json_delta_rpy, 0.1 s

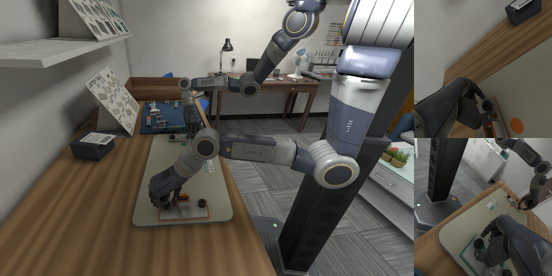R 447 -202 842, 0 -1 -100, -44 90 -1, 18, tips 15 24 124, 15 70 126, 6 44 74, -10 40 66, -22 40 59. L 474 221 843, -1 -1 -100, -96 -28 1, 18, tips 15 -24 124, 15 -70 125, 7 -43 74, -10 -40 66, -21 -39 59. Base. Camera 339 600 1298, 5 -86 -51, -99 -9 5

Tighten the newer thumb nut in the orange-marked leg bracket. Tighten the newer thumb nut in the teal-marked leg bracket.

{"right": {"position": {"x": 0.3, "y": -0.9, "z": -3.5}, "rotation": {"roll": -0.3, "pitch": 0.0, "yaw": 10.0}}, "left": {"position": {"x": -0.5, "y": 0.7, "z": -3.4}, "rotation": {"roll": 0.4, "pitch": 0.3, "yaw": 8.0}, "grip": 0.18}}
